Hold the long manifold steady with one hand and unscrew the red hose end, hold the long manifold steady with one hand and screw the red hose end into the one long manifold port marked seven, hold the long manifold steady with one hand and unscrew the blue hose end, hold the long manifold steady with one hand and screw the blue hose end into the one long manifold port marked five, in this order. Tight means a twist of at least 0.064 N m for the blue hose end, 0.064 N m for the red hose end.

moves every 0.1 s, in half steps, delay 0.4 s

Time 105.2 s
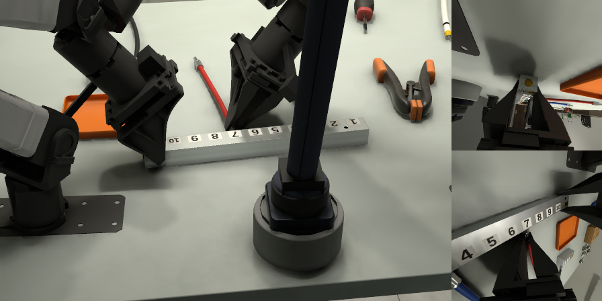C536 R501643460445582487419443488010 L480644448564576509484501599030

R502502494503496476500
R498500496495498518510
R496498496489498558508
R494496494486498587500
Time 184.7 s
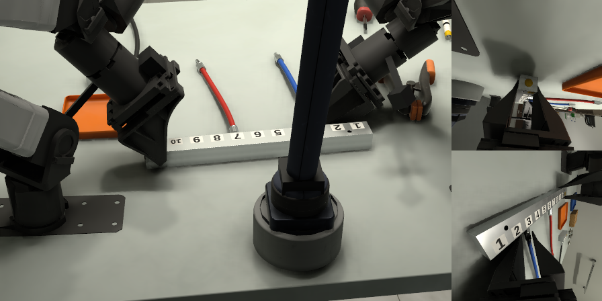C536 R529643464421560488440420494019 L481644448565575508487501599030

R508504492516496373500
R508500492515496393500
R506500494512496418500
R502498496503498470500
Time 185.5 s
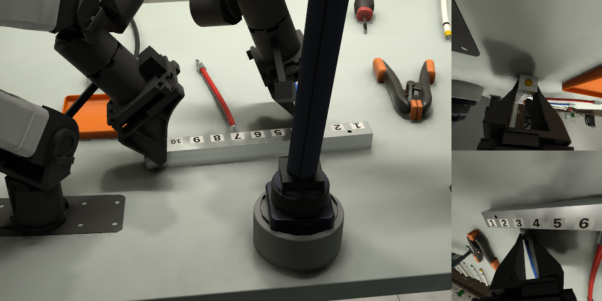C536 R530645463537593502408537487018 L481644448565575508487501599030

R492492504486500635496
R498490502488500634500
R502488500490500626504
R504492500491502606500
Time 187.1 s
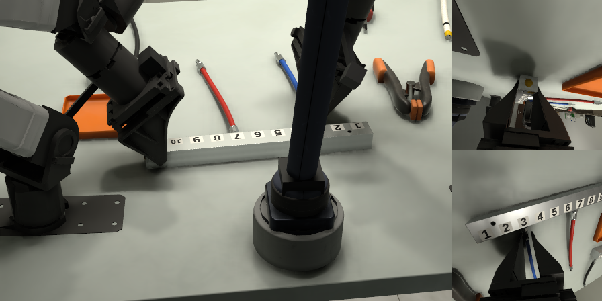C536 R528644464473596493405472488018 L481644448565575508487501599030

R500498500495502524489
R496496500489502570500
R490496500487502604500
R490494502486502623500
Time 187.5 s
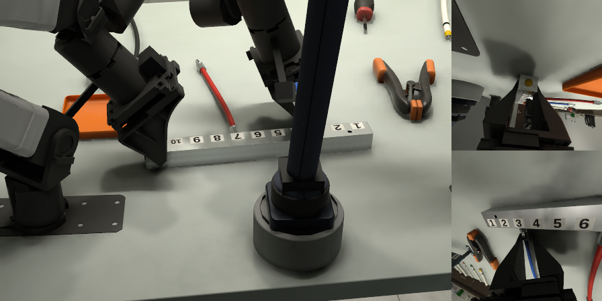C536 R530645463537593502408537487018 L481644448565575508487501599030

R492492502486500635496
R496490502488500634500
R502488500490500626504
R504492500489502606500
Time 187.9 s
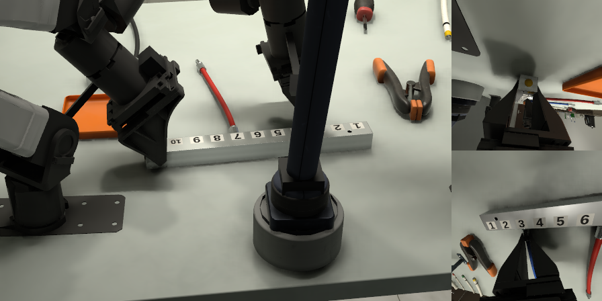C536 R530645463520598499403519487010 L481644448565575508486501599030

R506496498492502580500
R504494500501500530500
R500494500507498478510
R500498500511498432508
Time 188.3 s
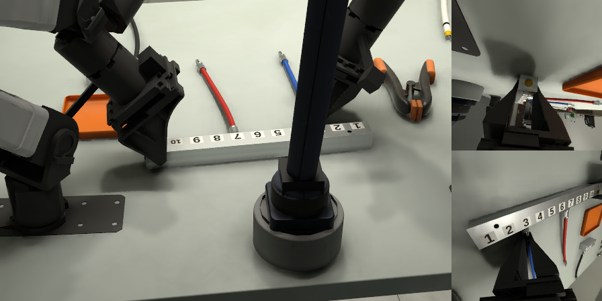C536 R529644464439579490422438491010 L481644448565576508486501599030

R498504498513496400500
R500510496514496379500
R504510494516496369500
R508510494516496367500
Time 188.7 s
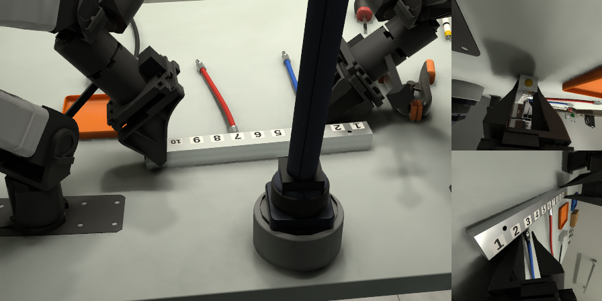C536 R529643464421560488440420493020 L481644448565575508486501599030

R510506494516496373500
R508502494515496393500
R506500494512496418500
R502498494503498470500
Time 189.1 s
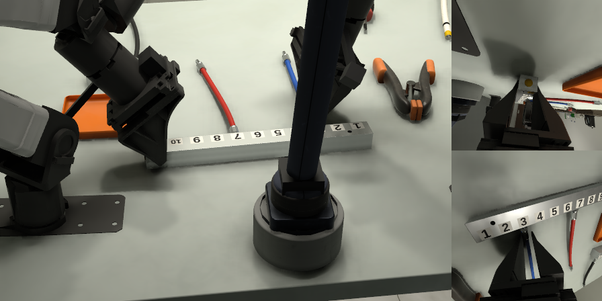C536 R528644464473596494405472488018 L481644448565575508487501599030

R500498498495500524489
R496496498489502570500
R492494500487504604500
R490492502486502625500
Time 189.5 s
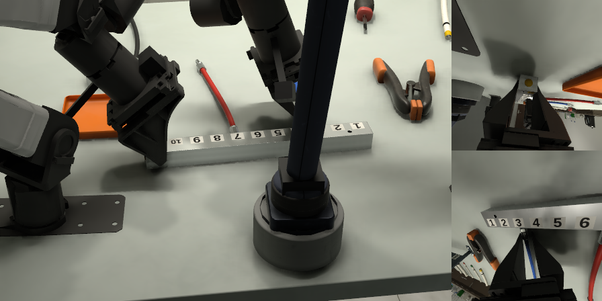C536 R530645464537593502408537487018 L481644448565575508486501599030

R494488502486500635500
R498486502488500636496
R502486500490500626500
R506490500491502604500
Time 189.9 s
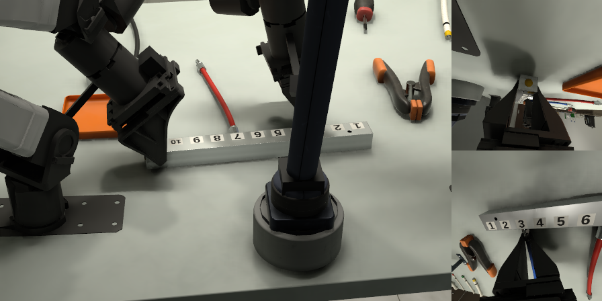C536 R530645463511599497401511488010 L481644448565575508486501599030

R506496500490502582500
R506498500494502550500
R506500500497500526500
hold
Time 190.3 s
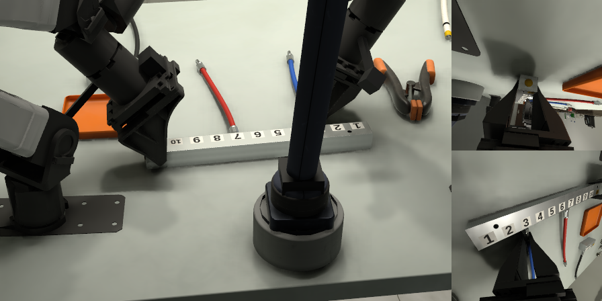C536 R529644464439578489422438491010 L481644448565575508486501599030

hold
hold
R502498500505500480510
R500494498510498454508
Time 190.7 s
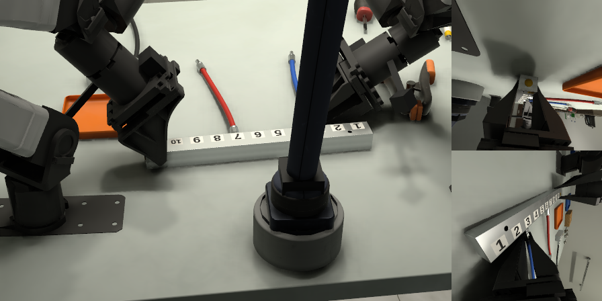C536 R529643464415550487450414495010 L481644448565575508487501599030

R498498498514498421500
R500504496513496396500
R502510494514496377500
R506508492516496369500
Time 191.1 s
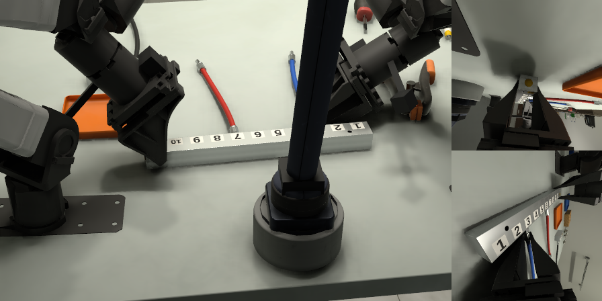C536 R529643464415552487449414495020 L481644448565575508487501599030

R508508492518496367500
R508506492518496373500
R508502492515496393500
R506498492510496418500
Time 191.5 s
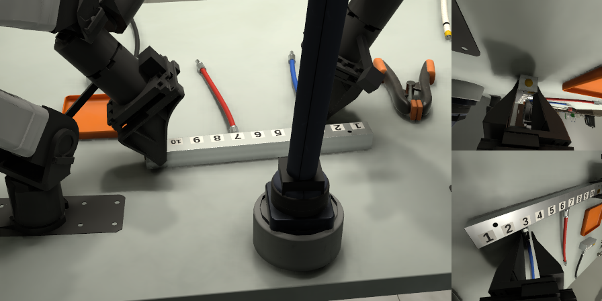C536 R528644464455589491412454489018 L481644448565575508487501599030

R502498494501498470500
R500496498495500524489
R496496500489502570500
R488496501487502604500
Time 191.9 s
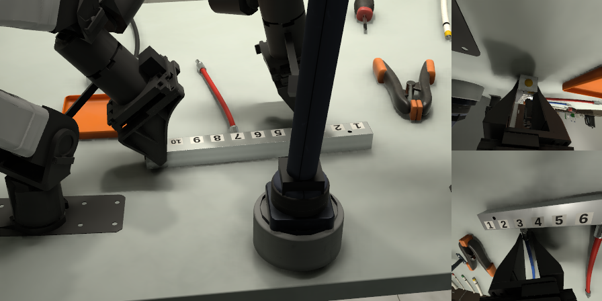C536 R530645463526596501404526487018 L481644448565575508486501599030

R490494502486500623500
R492492504488500636496
R496490502490500636500
R502488502490500626500
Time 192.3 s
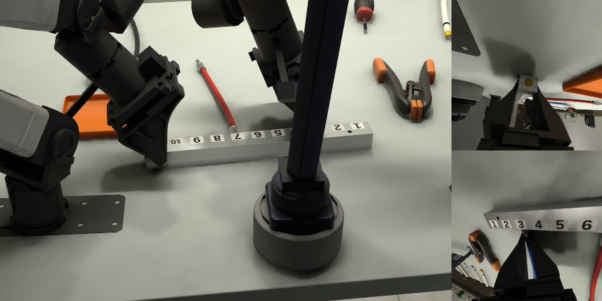C536 R530645463527596499404526488010 L481644448565575508486501599030

R504492500491502608500
R506494500492502580500
R504494502501500528500
R500494502507498478510
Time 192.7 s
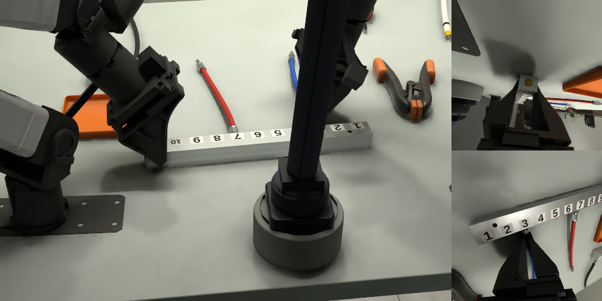C536 R529644464454589491412454490010 L481644448565575508486501599030

R500500502511498432508
R500504500513498400500
R502508496516496379500
R504508492516494369500
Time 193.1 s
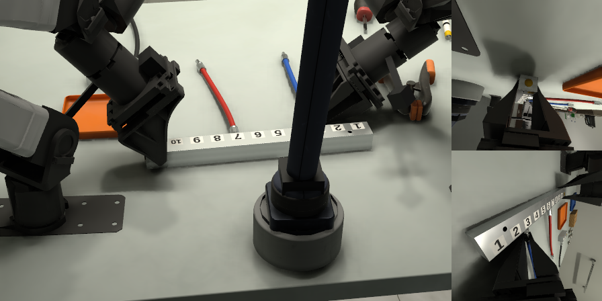C536 R529643463418556487444417494010 L481644448565575508487501599030

R508508492516494367500
R508504492516494375500
R510502492515496391500
R506500494512496416500
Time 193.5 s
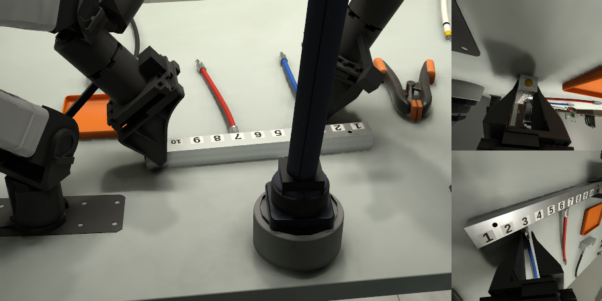C536 R528644464454589492412454490018 L481644448565575508487501599030

R502498496503498470500
R500498498495500524489
R496496500489502570500
R490496502487504604500
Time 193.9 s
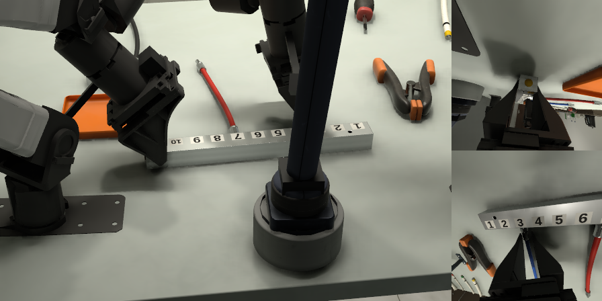C536 R530645463526597500404526487018 L481644448565575508487501599030

R490492502486502623500
R492490502488500636496
R496488502488500636500
R502488502490500626500
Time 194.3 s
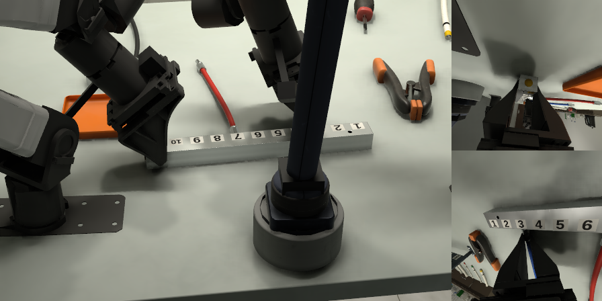C536 R530645463527596499404526487011 L481644448565575508487501599030

R504492502489502608500
R504498502490502584500
R504500502496502552500
hold
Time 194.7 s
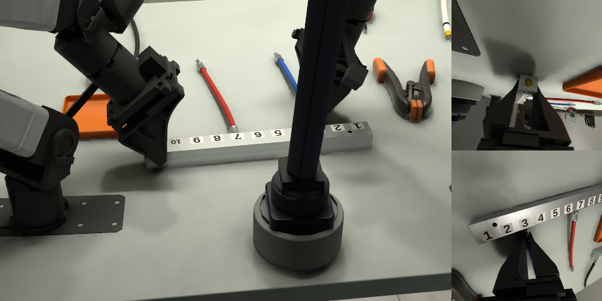C536 R529644464454589491412454490010 L481644448565575508487501599030

R504502502500502508500
hold
hold
R500498502507500478510
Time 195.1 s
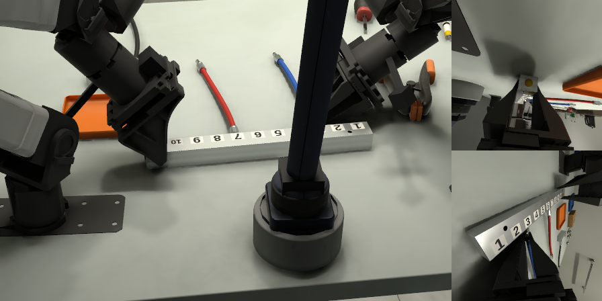C536 R529643464416552487448415495010 L481644448565575508487501599030

R498496500510498452508
R498500500514498419500
R498504496513496396500
R502508494514496379500
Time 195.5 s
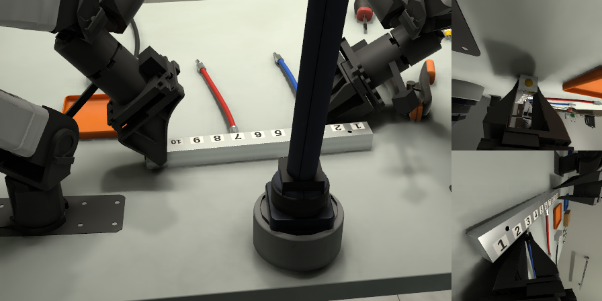C536 R529643464414549487451413496010 L481644448565575508487501599030

R506508492516496369500
R508506492516496367500
R508504492516494373500
R508502494515494391500
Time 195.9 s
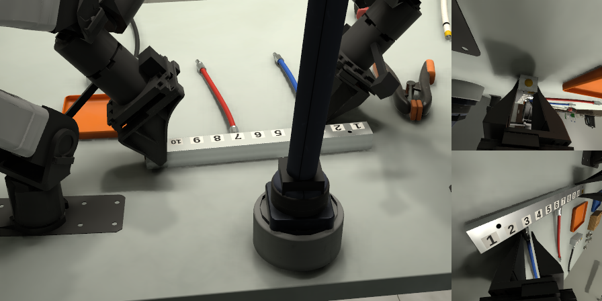C536 R529644464440579490421439491018 L481644448565575508487501599030

R506502494512496414482
R502500494509496446500
hold
hold
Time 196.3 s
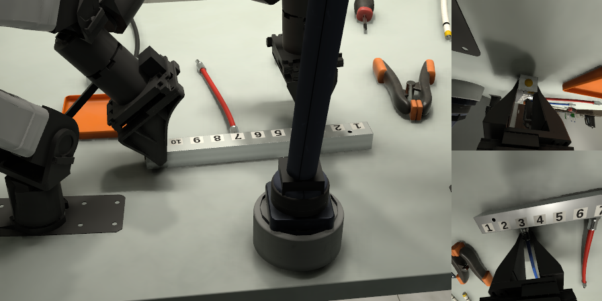C536 R529645463511599498401511487018 L481644448565575508487501599030

hold
hold
R494502502495500524500
R492500506490500552500
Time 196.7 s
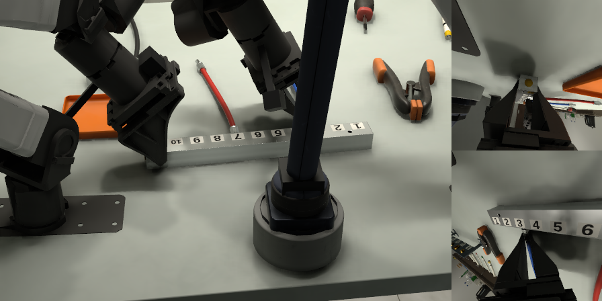C536 R531645463548588504413548488010 L481644448565575508487501599030

R490500508486500585500
R490496510485500609500
R490494510486500625500
R492490510488500634500
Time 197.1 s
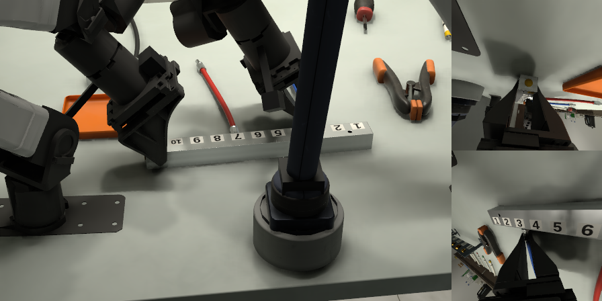C536 R531645463547588503413547488010 L481644448565576508487501599030

R496488510488502634500
R500488510490502626500
R502492510491504606500
R504496510492504584500
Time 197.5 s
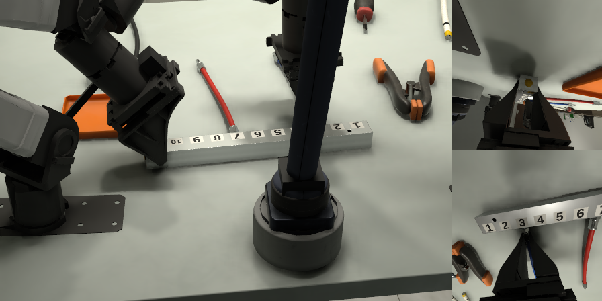C536 R529645464493600494401492488010 L481644448565575508486502599030

R504498510496504552500
hold
R502502510
hold
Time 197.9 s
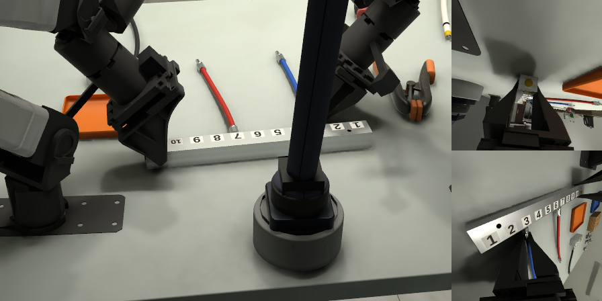C536 R529643465428568487432427493010 L481644448565575508486502599030

hold
hold
R500500502509502478510
R498498494514500455508
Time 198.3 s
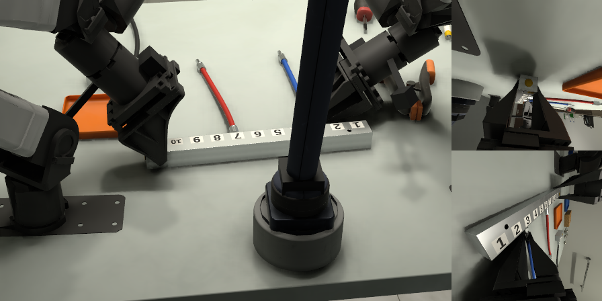C536 R529643465414550486450413496010 L481644448565575508486501599030

R500502492516500421500
R500506492515498397500
R504510492514498377500
R506508492516496369500
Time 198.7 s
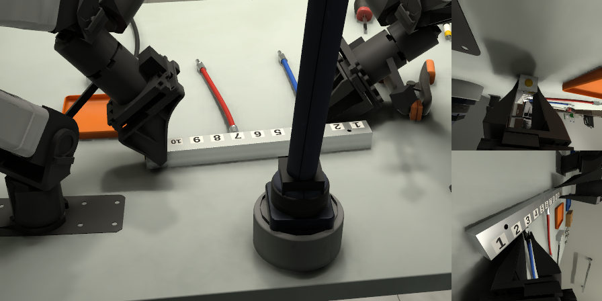C536 R529643465417555487445416495020 L481644448565575508486501599030

R508508492516496367500
R508506492516494375500
R508502494515494393500
R504500494512496414482
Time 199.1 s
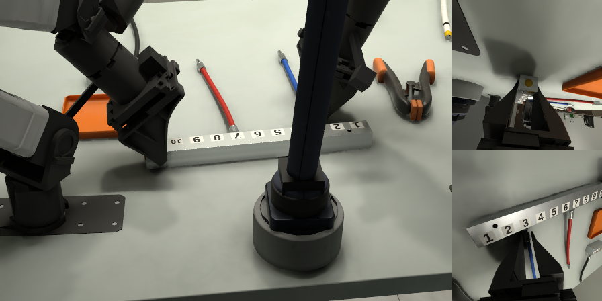C536 R529644464464593493408463489018 L481644448565575508486501599030

R502500496509498446500
R500500496503498472500
hold
R494504498
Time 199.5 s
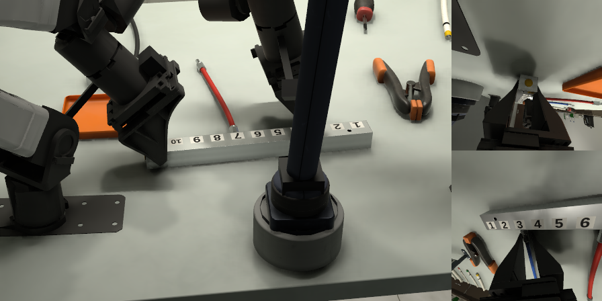C536 R530645463532595501406532487018 L481644448565575508486501599030

hold
hold
R494502500495500526500
R494500502492502552500
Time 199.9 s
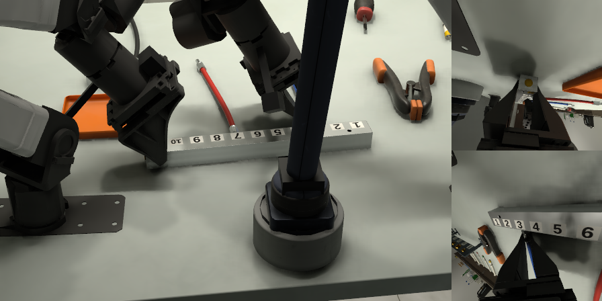C536 R531645463549587504414549487010 L481644448565575508486501599030

R492500504486500585500
R490498506485500607500
R492494508484500625500
R494490510486500633500
R498488510488502634500
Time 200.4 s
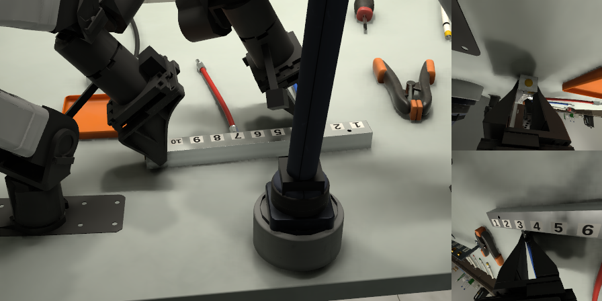C536 R531645463539592502409539488010 L481644448565575508486501599030

R502488510490502624500
R504492510491504604500
R503496512492504582500
R504498510496504550500
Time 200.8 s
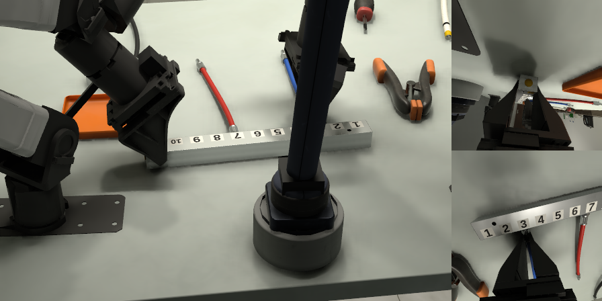C536 R529644464472596492405472489010 L481644448565575508485502599030

hold
R502500502500502510500
R502502500
hold
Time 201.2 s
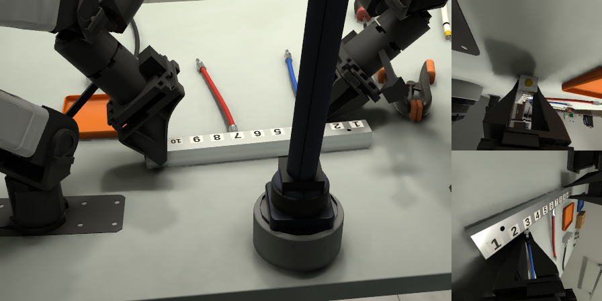C536 R529643465420559487442419494010 L481644448565575509485501599030

hold
R500500498498500500500
R496500500
R488498503502500500500
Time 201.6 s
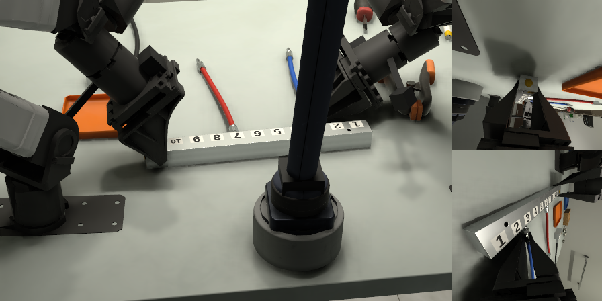C536 R529643466414549488451413495010 L481644448565575509485501599030

R474494507504500498500
R462492508506500498500
R454492506504500498500
R452496502504500496500
R452498498
